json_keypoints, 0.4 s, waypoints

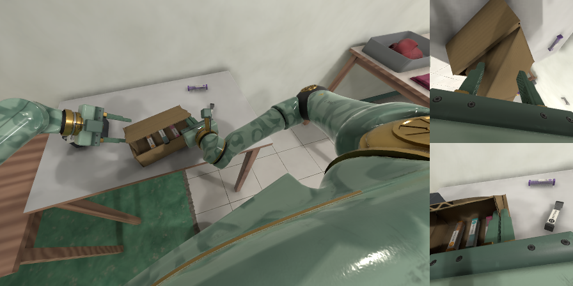R 517 -156 111, 97 0 -26, 0 -100 0, 2. L 568 50 128, 0 -70 -71, 64 -55 54, 58. Base. Camera 142 -37 537, 46 -29 -84, -53 -85 0
{"right": {"points": [400.7, -156.6, 142.3, 516.5, -145.3, 111.0, 516.5, -167.0, 111.0]}, "left": {"points": [567.4, 134.1, 213.7, 592.7, 28.5, 149.4, 542.8, 71.0, 107.2]}, "base": [0.0, 0.0, 0.000]}

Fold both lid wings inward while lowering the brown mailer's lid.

{"right": {"points": [401.5, -156.6, 141.9, 517.0, -146.2, 109.5, 517.1, -166.2, 109.5]}, "left": {"points": [565.6, 127.0, 201.9, 590.6, 21.6, 137.4, 541.0, 64.2, 95.3]}, "base": [-0.1, -0.1, 0.000]}
